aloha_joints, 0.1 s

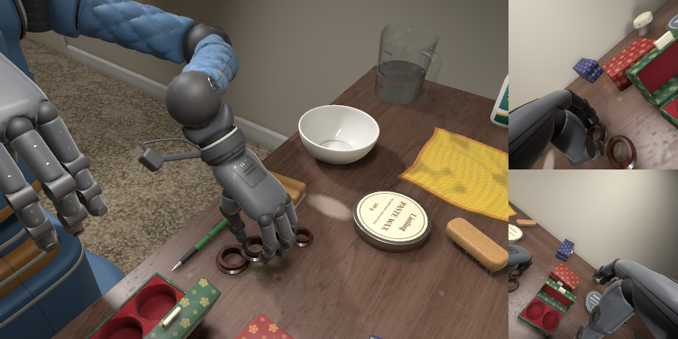R joints 123 17 -78 91 73 -97 71, 596 -29 287, 0 0 -100, 100 0 0, 96, tips 17 -13 122, 29 106 124, 6 107 125, -18 107 121. L joints 80 37 -63 99 42 -83 53, 661 185 52, 1 1 -100, -100 0 -1, 32, tips 16 -23 123, 26 -71 125, 6 -72 124, -14 -67 121. Torso joints 197. Camera 921 -139 539, -48 60 -64, 79 61 -2
[1.391, 0.642, -1.095, 1.730, 0.731, -1.442, 0.931, 0.33, 0.016, -0.023, 0.123, 0.026, -0.071, 0.125, 0.006, -0.072, 0.124, -0.014, -0.067, 0.121, 2.142, 0.297, -1.362, 1.585, 1.274, -1.686, 1.240, 1.00, 0.017, -0.013, 0.122, 0.029, 0.106, 0.124, 0.006, 0.107, 0.125, -0.018, 0.107, 0.121, 0.197]

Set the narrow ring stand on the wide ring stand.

[1.359, 0.659, -1.105, 1.850, 0.710, -1.501, 1.009, 0.18, 0.018, -0.032, 0.122, 0.025, -0.065, 0.124, 0.006, -0.069, 0.123, -0.014, -0.066, 0.121, 2.142, 0.297, -1.363, 1.584, 1.274, -1.685, 1.239, 1.00, 0.017, -0.013, 0.122, 0.029, 0.106, 0.124, 0.006, 0.107, 0.125, -0.018, 0.107, 0.121, 0.197]
